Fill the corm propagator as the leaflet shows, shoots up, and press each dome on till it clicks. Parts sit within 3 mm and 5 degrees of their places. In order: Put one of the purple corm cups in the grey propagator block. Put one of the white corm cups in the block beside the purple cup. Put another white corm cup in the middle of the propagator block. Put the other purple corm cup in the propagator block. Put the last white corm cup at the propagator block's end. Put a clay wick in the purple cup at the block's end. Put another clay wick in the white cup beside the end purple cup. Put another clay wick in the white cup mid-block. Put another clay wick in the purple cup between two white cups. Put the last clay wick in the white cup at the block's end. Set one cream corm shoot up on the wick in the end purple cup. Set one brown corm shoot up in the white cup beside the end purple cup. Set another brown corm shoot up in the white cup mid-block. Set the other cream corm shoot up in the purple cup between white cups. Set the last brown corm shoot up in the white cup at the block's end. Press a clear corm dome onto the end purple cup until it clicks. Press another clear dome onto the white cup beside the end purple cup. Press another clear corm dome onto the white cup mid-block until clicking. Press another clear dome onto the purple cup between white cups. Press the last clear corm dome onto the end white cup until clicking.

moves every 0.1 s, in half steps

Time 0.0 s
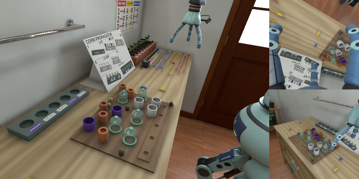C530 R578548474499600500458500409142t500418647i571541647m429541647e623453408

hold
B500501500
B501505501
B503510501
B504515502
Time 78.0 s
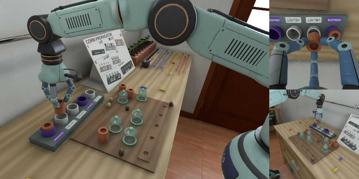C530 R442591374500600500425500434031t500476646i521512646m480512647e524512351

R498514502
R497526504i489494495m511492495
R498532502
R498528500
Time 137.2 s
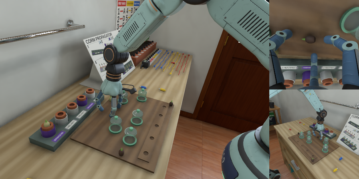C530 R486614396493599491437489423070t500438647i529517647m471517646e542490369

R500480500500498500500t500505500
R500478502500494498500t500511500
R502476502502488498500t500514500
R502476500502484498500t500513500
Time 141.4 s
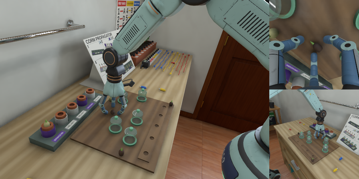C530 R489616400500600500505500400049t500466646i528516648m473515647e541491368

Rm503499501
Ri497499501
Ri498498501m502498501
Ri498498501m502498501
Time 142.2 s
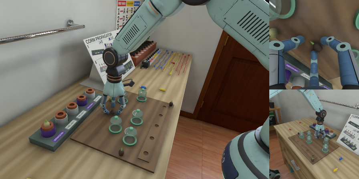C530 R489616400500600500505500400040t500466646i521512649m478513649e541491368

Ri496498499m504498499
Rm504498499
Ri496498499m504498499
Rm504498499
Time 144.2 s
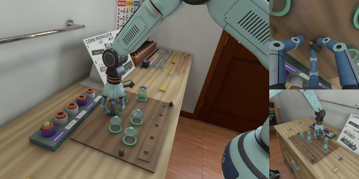C530 R489616398499600500505500400029t500466646i516507648m485507648e541491367

Ri501503501
R500496500
R500482500
R500462500i500501500m501500500
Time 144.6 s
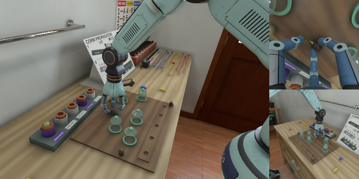C530 R489614398500600500505500400031t500466646i517509649m484508649e541490367

R500448500i499500500
R500442500
R500442500m502499500
R500448500
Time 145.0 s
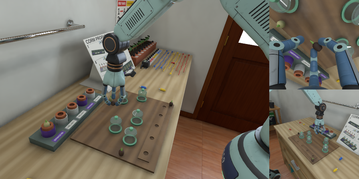C530 R489601398499600500505500400031t500466646i517509649m485508649e545483364

R500460500
R500476500
hold
R500498500
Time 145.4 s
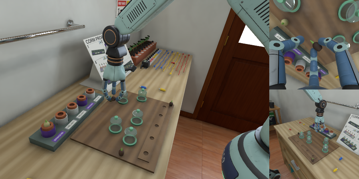C530 R489597398499600500505500400031t500466646i517509649m485508649e547479363

hold
hold
R492500485
R480502469
R471502449506500499500
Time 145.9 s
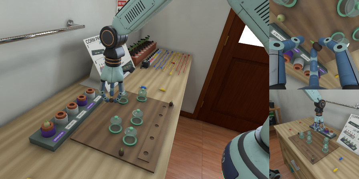C530 R487597394500600501505501400031t500466646i517509649m485508649e546480362

R463504436510500500500
R460502429520502501500
R460506429528502502500
R460508429530502503500
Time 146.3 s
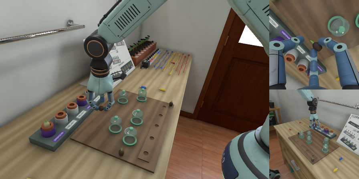C530 R478598379499599517504517402031t500466646i517509649m485508649e542479351

R462514432532502501500
R463524434532502501500
R468536443532502503500
R479548462530502503500
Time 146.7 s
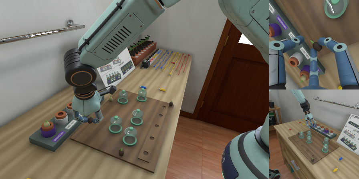C530 R471604367499592539503539408031t500466646i517509649m485508649e535485338

R489558478528502502500
R495548493516500502500
R500536498506500501500
R502516500
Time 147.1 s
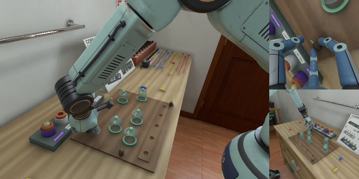C530 R470613365499587548502548413031t500466646i517509649m485508649e529493334

R502506500
hold
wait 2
R500504500
R500510500
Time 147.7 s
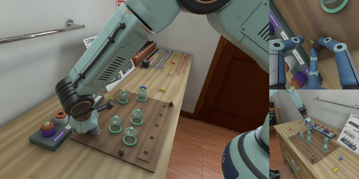C530 R470614365499588548502548413031t500466646i517509649m485508649e529494334

R500512500
R500510500
hold
R500498500i499501500
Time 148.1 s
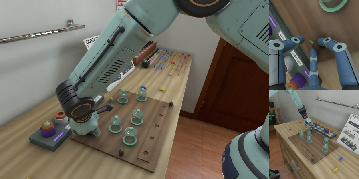C530 R470615365499587548502548413030t500466646i517508649m485507649e528495334

hold
hold
hold
Ri498500500
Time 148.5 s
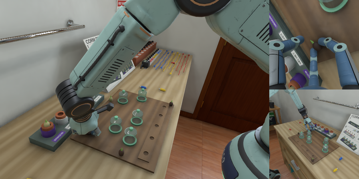C530 R470615365499588548502548413031t500466646i517509649m485507649e528495334

hold
Ri499500500m501500500
Ri500500499m501500500
Rt500498500i502501500m498501500
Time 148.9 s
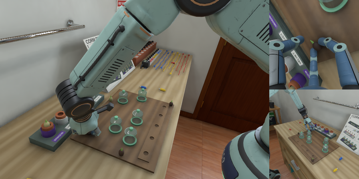C530 R470615365499588548502548413031t500466646i518509649m484507650e528495334

Rt500496500i504502500m497502500
Rt500494500i508505499m492505499
Rt500498500i512507498m488508498
Rt500503500i510507497m491506498
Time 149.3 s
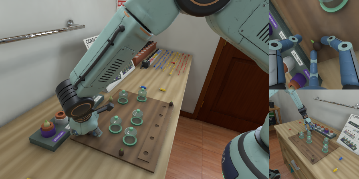C530 R470615365499588548502548413047t500461647i525514648m476513648e528495334

Rt500507500i507506497m495504498
Rt500508500
R500498500i499500500
R500498502496500499500i497498501
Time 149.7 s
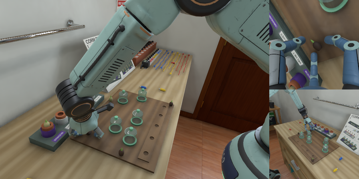C530 R470614365499588548502548412047t500470647i529517646m473515647e528495334

R501500504482500499500
R501500508470500499500i497498501m501500500
R501500508466500499500
R501502508466500499500
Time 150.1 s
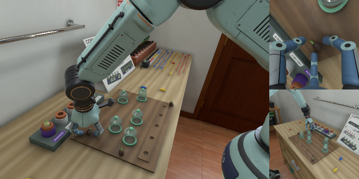C530 R470615366500596529502529404044t500470647i526515647m474515647e530493340

R499504508466500499500
R499504508466500499500
R501504506466500499500
R501502506470500499500
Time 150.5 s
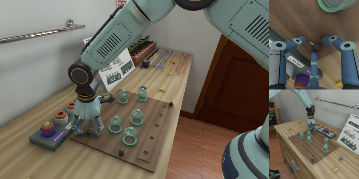C530 R470616367500600505502505400043t500470647i526515647m474515647e531493348

R500502502
R500500500494500501500
R500500498
R500500500500500500500
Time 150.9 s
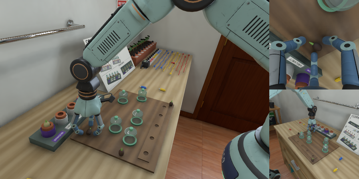C530 R470616367500600500502500400043t500470647i526515647m474515647e532494350

Ri499499500m501499500
Ri498498501m502498501
Rm502498501
Ri497499501m502499501
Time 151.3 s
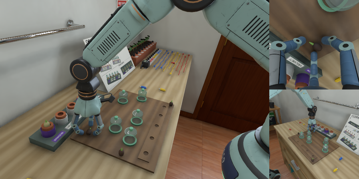C530 R470616367500600500502500400041t500470647i524514648m476514647e532494350

Ri497498500m503499500
Ri496498500m503498500
Ri496498499m503498500
Ri496498499m503498500
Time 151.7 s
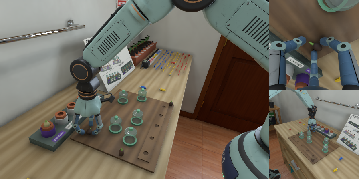C530 R470616367500600500502500400035t500470647i520512647m479512648e532494350

Ri496498499m504498499
Ri496498499m504498499
Ri496498499m504498499
Ri496498499m504498499
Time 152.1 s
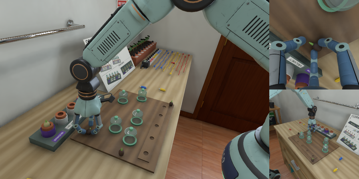C530 R470616367500600500502500400029t500470647i516509646m483510647e532494350

Ri496498499m504498499
Ri497498500
hold
Rm503499500
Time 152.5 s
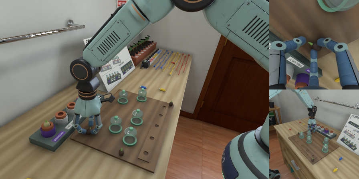C530 R470616367500600500502500400028t500470647i516508647m484509647e532494350

Ri496499499
hold
Ri497500499
hold
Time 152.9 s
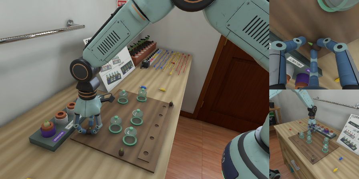C530 R470616367500600500502500400027t500470647i515508647m483509648e532494350

R500498500
R500496500
R500492500
R502492500508500499500
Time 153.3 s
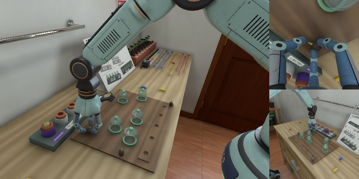C530 R470614367500600501502501400027t500470647i515508647m483509648e532493350

R502492498522500499500
R499492496532500501500
R497490495536500501500
R499492496536500501500
